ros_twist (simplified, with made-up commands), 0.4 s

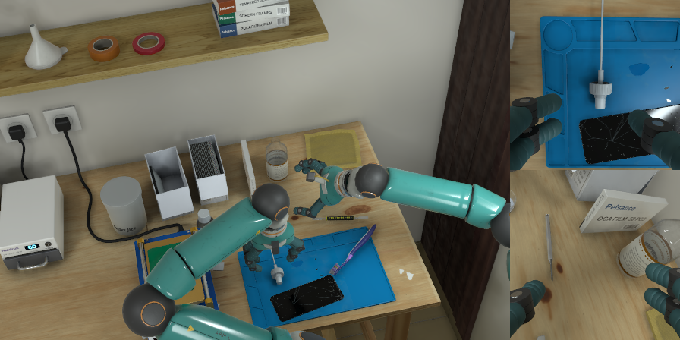R 603 300 79, 36 70 -62, 87 -2 49, 84, tips 0 -51 146, 12 50 147, -12 50 147. L 384 334 91, 14 4 -99, 32 -95 0, 55, tips 0 37 145, 12 -36 147, -12 -36 147. Camera -478 150 1315, 67 16 -73, 16 -98 -7

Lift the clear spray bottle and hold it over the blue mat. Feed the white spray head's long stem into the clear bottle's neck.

right_twist: {linear: {x: 0.042, y: 0.034, z: -0.014}, angular: {x: 0.52, y: 0.16, z: -0.42}}
right_gripper: {position: 0.085}
right_thumb: {thumb_x: 0.000, thumb_y: 0.000, thumb_z: 0.000}
right_index: {index_x: 0.000, index_y: 0.000, index_z: 0.000}
right_middle: {middle_x: 0.000, middle_y: 0.000, middle_z: 0.000}
left_twist: {linear: {x: 0.000, y: -0.001, z: 0.000}, angular: {x: 0.00, y: 0.00, z: 0.00}}
left_gripper: {position: 0.056}
left_thumb: {thumb_x: 0.000, thumb_y: 0.000, thumb_z: 0.000}
left_index: {index_x: 0.000, index_y: 0.000, index_z: 0.000}
left_middle: {middle_x: 0.000, middle_y: 0.000, middle_z: 0.000}
